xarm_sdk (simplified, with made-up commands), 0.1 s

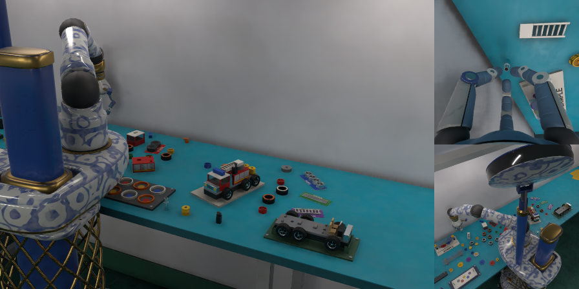R 612 280 69, 7 -5 -100, -48 87 -7, 18, tips 0 -17 147, 14 8 147, -15 8 146. Base. Camera -1107 -811 757, 88 29 -39, 33 -95 2
arm.set_servo_cartesian([611.7, 280.1, 68.7, -175.9, 2.1, -150.9])
arm.set_gripper_position(106)
arm.move_thumb(0.0, -17.3, 146.7)
arm.move_index(14.2, 7.9, 146.7)
arm.move_middle(-14.7, 8.5, 146.4)
base.move(0.0, 0.0, 0.0)

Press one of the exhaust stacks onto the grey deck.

arm.set_servo_cartesian([612.3, 279.5, 68.4, -175.9, 2.3, -150.9])
arm.set_gripper_position(108)
arm.move_thumb(0.0, -17.4, 146.6)
arm.move_index(14.4, 8.2, 146.8)
arm.move_middle(-15.0, 8.6, 146.5)
base.move(0.0, 0.1, 0.0)
